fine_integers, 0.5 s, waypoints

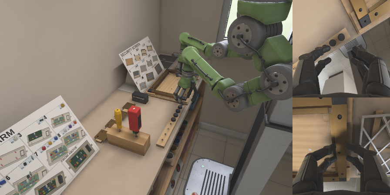R 453 -408 36, 0 0 -100, -1 -100 0, 22, tips 18 -19 145, 18 19 146, -18 20 145, -18 -18 145. L 307 31 93, 0 0 -100, -57 -82 0, 55, tips 18 35 146, 18 -35 146, -18 -35 146, -18 36 146. Base. Camera 122 861 676, 38 -74 -56, -90 -44 -3
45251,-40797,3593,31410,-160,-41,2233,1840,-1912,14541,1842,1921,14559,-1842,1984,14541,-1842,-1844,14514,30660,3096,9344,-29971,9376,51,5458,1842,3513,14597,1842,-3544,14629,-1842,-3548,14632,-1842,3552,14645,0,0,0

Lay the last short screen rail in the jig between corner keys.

45259,-40804,3250,31447,-151,-88,3088,1839,-2415,14565,1842,2302,14600,-1842,2365,14584,-1842,-2336,14556,30632,3108,9355,-29984,9323,72,5506,1842,3509,14597,1842,-3578,14633,-1842,-3580,14636,-1842,3585,14648,-13,26,-2
